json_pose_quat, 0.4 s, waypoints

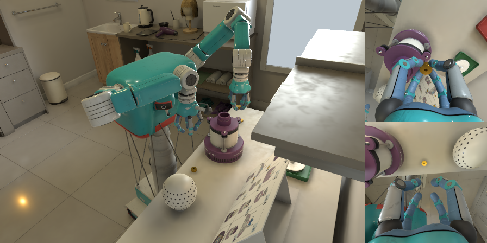R 402 -165 224, 0 0 -100, -61 -79 0, 31, tips 0 -23 123, 22 0 124, 0 22 123, -22 0 123. L 449 101 218, 1 -1 -100, 2 100 -1, 18, tips 0 16 123, 16 0 122, 0 -16 123, -16 0 122. Base. Camera 961 -734 783, -60 58 -55, 72 69 -6
{"right": {"position": [0.402, -0.165, 0.224], "rotation": [0.001, -0.947, 0.321, -0.001], "gripper": 0.031, "thumb": [0.000, -0.023, 0.123], "index": [0.022, 0.000, 0.124], "middle": [0.000, 0.022, 0.123], "ring": [-0.022, 0.000, 0.123]}, "left": {"position": [0.449, 0.101, 0.218], "rotation": [0.006, 0.009, 1.000, -0.006], "gripper": 0.018, "thumb": [0.000, 0.016, 0.123], "index": [0.016, 0.000, 0.122], "middle": [0.000, -0.016, 0.123], "ring": [-0.016, 0.000, 0.122]}, "base": [0.000, 0.000, 0.000]}

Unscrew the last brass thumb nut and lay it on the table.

{"right": {"position": [0.402, -0.164, 0.224], "gripper": 0.032}, "left": {"position": [0.423, 0.127, 0.202], "rotation": [0.005, 0.235, 0.972, -0.004], "gripper": 0.004, "thumb": [0.000, 0.003, 0.115], "index": [-0.001, 0.000, 0.112], "middle": [0.000, 0.003, 0.112], "ring": [0.002, 0.000, 0.113]}}
